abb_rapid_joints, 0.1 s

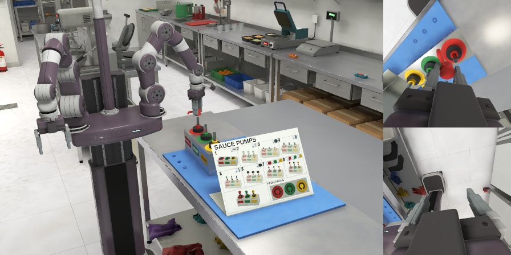R joints 22 -2 23 105 0 54 -22, 359 -311 345, 0 0 -100, 0 -100 0, 94. L joints 98 -9 36 121 1 32 122, 29 437 257, 1 0 -100, -64 77 0, 36. Torso joints 886. Base. Camera 1987 -406 1023, -86 35 -37, 40 92 -4
T_ROB_R: MoveAbsJ [22.4,-1.7,22.9,105.1,0.1,53.8,-22.5], vmax, fine, tool0;
T_ROB_R: g_MoveTo 94.0;
T_ROB_L: MoveAbsJ [97.5,-9.3,35.6,121.4,0.8,32.2,121.9], vmax, fine, tool0;
T_ROB_L: g_MoveTo 35.5;
Set_torso [885.8];
Set_base [0.0,0.0,0.0];

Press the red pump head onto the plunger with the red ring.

T_ROB_R: MoveAbsJ [22.4,-1.7,22.9,105.1,0.0,53.7,-22.4], vmax, fine, tool0;
T_ROB_L: MoveAbsJ [101.9,-6.6,36.2,119.2,-0.1,30.9,130.2], vmax, fine, tool0;
T_ROB_L: g_MoveTo 26.1;
Set_base [-0.1,0.0,0.0];
